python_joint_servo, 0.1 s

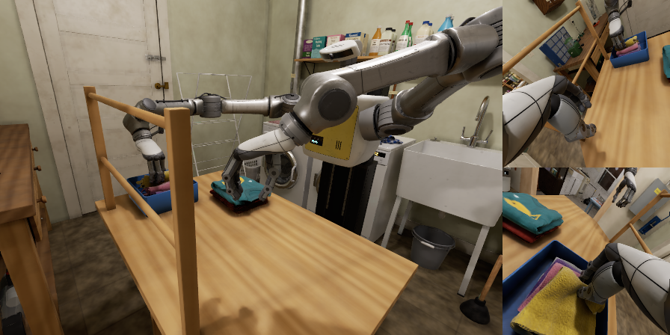R joints 74 55 -64 60 127 -78 -74, 731 -303 900, 0 8 -100, 0 100 8, 8, tips 15 32 135, 26 55 136, 8 57 138, -12 53 132. L joints 115 64 -113 97 128 -29 -14, 718 186 1033, 6 -7 -100, -63 77 -9, 34, tips 14 -26 134, 25 -76 135, 7 -76 135, -12 -76 131. Torso joints 636. Base. Camera 1026 521 1252, -63 -69 -34, -75 66 4
right.servo_j([1.290, 0.962, -1.110, 1.050, 2.213, -1.369, -1.292])
right.gripper.move(0.008)
right.move_thumb(0.015, 0.032, 0.135)
right.move_index(0.026, 0.055, 0.136)
right.move_middle(0.008, 0.057, 0.138)
right.move_ring(-0.012, 0.053, 0.132)
left.servo_j([2.000, 1.110, -1.976, 1.695, 2.235, -0.512, -0.237])
left.gripper.move(0.034)
left.move_thumb(0.014, -0.026, 0.134)
left.move_index(0.025, -0.076, 0.135)
left.move_middle(0.007, -0.076, 0.135)
left.move_ring(-0.012, -0.076, 0.131)
torso.move(0.636)
base.move(0.000, 0.000, 0.000)

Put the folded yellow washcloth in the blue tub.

right.servo_j([1.273, 0.952, -1.081, 1.014, 2.243, -1.386, -1.320])
right.gripper.move(0.000)
right.move_thumb(0.018, 0.057, 0.128)
right.move_index(0.022, 0.042, 0.131)
right.move_middle(0.006, 0.046, 0.133)
right.move_ring(-0.011, 0.052, 0.131)
left.move_index(0.024, -0.076, 0.135)
